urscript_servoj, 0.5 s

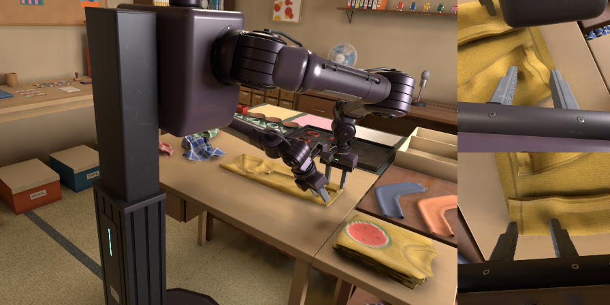R joints 77 40 -101 81 -62 -12 121, 551 -221 805, 15 2 -99, -15 99 0, 42. L joints 39 -9 -87 74 -3 -72 77, 435 -232 806, 60 -18 -78, -28 -96 0, 42. Torso joints 742. Base. Camera -455 -667 1332, 66 64 -39, 71 -70 6
servoj([1.3520, 0.7039, -1.7578, 1.4180, -1.0890, -0.2019, 2.1109]) # right
rq_move(158) # right
servoj([0.6725, -0.1496, -1.5166, 1.2907, -0.0533, -1.2614, 1.3487]) # left
rq_move(157) # left
set_torso([0.742])
set_base([0.000, 0.000, 0.0000])

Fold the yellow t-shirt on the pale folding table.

servoj([1.3653, 0.6951, -1.7956, 1.4126, -1.0621, -0.1898, 2.1188]) # right
servoj([0.6769, -0.1469, -1.5310, 1.2812, -0.0453, -1.2431, 1.3484]) # left
set_base([0.000, 0.000, -0.0002])
